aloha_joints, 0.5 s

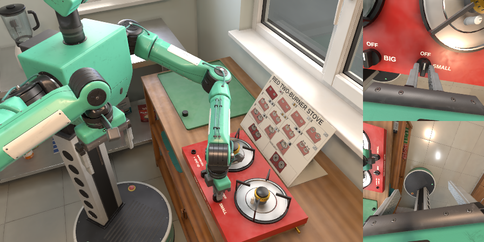R joints 118 65 -88 123 -64 106 -100, 422 -302 482, -1 0 -100, -30 -95 0, 110. L joints 68 11 -87 78 69 -84 116, 602 -25 97, 1 0 -100, 75 -66 0, 21. Torso joints 756. Base. Camera 876 -677 1055, -40 65 -65, 87 49 -6
[1.195, 0.196, -1.521, 1.366, 1.203, -1.470, 2.025, 0.19, 2.051, 1.136, -1.529, 2.151, -1.124, 1.847, -1.753, 1.00, 0.756, 0.000, 0.000, 0.000]

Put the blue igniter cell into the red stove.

[1.273, 0.310, -1.468, 1.560, 1.276, -1.575, 2.046, 0.27, 2.051, 1.134, -1.529, 2.152, -1.124, 1.846, -1.750, 1.00, 0.756, 0.000, 0.000, 0.000]
